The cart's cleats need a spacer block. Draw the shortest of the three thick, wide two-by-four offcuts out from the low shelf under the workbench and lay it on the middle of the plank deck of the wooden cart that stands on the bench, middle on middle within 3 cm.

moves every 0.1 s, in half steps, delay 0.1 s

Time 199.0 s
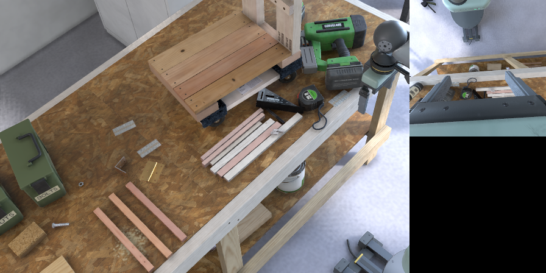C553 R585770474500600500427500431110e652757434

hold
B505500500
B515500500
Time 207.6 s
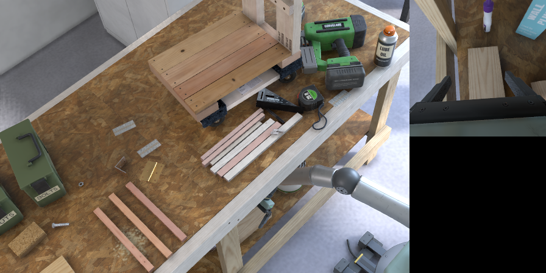C553 R488990498453579461437500577110e581893481

hold
R499498502
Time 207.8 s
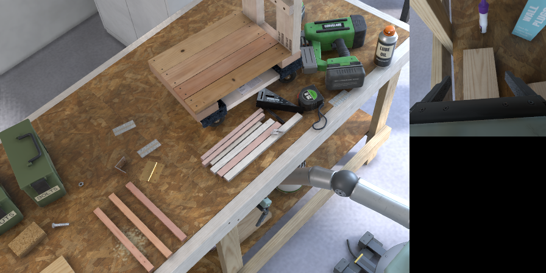C553 R486991499453579461437500577110e580898481

hold
hold
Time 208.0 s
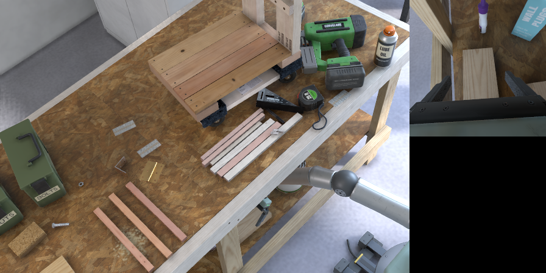C553 R486990499452579461437500577110e580898481

hold
R500518500
R498538499
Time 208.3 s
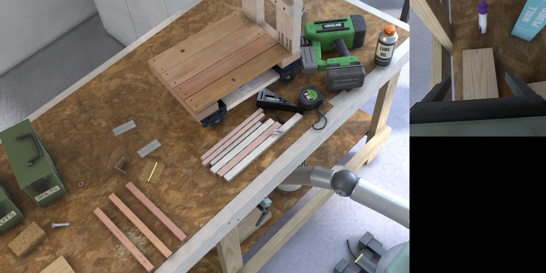C553 R486990499452579461437500577110e580897481

R497552500
R497552500
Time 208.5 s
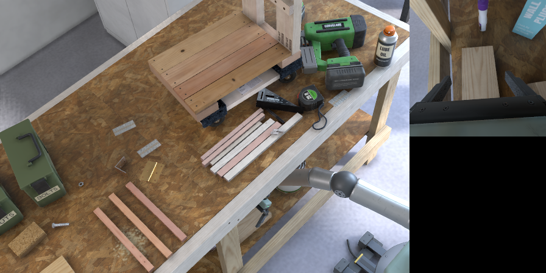C553 R486994499452579461437500577110e580901481

R497548500
R497540500500502500500
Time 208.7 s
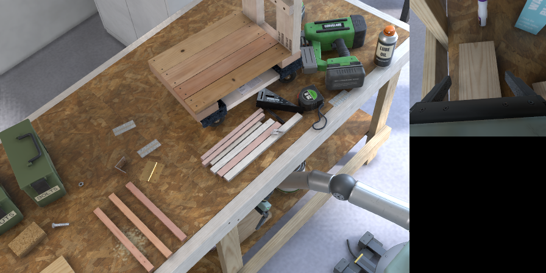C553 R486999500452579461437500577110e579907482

R498532499
R498520499
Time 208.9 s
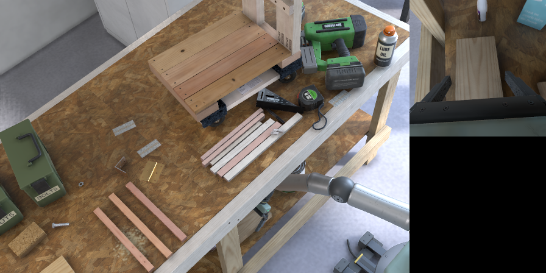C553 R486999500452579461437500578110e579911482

R500510500
hold
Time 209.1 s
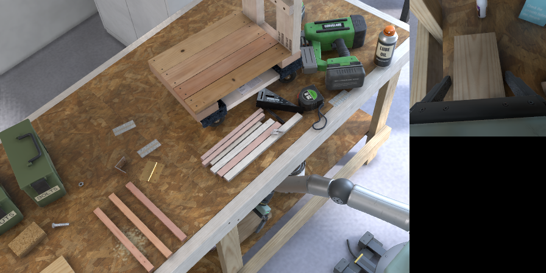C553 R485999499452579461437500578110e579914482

hold
R500500500500500500460
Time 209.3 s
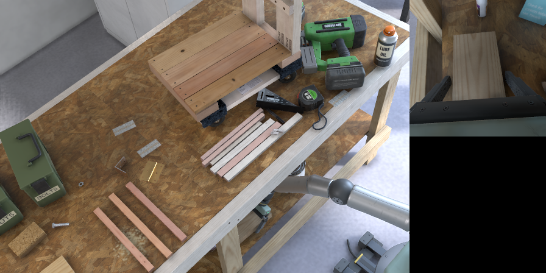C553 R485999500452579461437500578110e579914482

R500500500500500500460
R500500500500500500460
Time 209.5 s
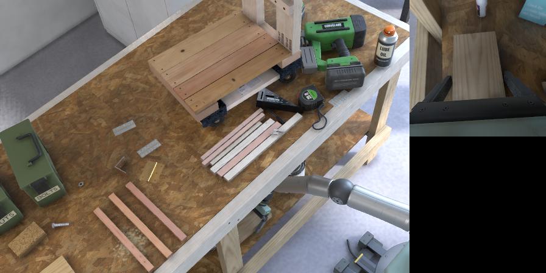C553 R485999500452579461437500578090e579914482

R500500500500500500490
R500490500500500500490
